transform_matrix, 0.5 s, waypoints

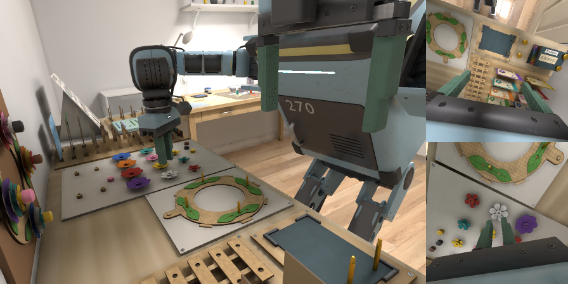R 495 -155 56, -1 0 -100, 83 56 0, 19. L 489 263 240, 0 0 -100, 0 100 0, 110. Base. Camera 713 424 298, -50 -80 -33, -83 55 -7
right matrix: -0.563 0.827 -0.007 0.495 0.827 0.563 0.002 -0.155 0.005 -0.005 -1.000 0.056; gripper: 0.019
left matrix: -1.000 -0.001 0.000 0.489 -0.001 1.000 0.000 0.263 0.000 0.000 -1.000 0.240; gripper: 0.110
base: 0.000 0.000 0.000

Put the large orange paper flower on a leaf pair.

right matrix: -0.934 0.357 0.000 0.537 0.357 0.934 0.001 -0.232 0.000 0.001 -1.000 0.056
